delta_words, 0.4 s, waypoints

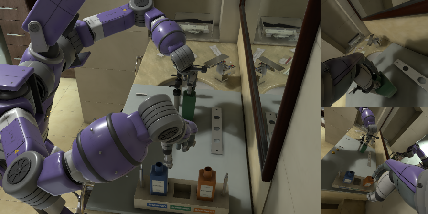R 35 575 569, 0 100 0, 47 0 88, 50, tips 15 14 124, 23 79 125, 7 79 126, -10 40 66. L 121 747 1113, 0 100 -1, -31 -1 -95, 16, tips 15 -28 125, 24 -58 126, 6 -59 125, -10 -41 58. Base. Camera 921, 0 60 80, 100 0 0

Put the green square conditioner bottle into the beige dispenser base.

R right 0 open 1t500499499i500500500m500500500r500500500 L left 4 up 57 near 21 cw 5 close 15t502485496i498509497m500505498r500499498 B500500500
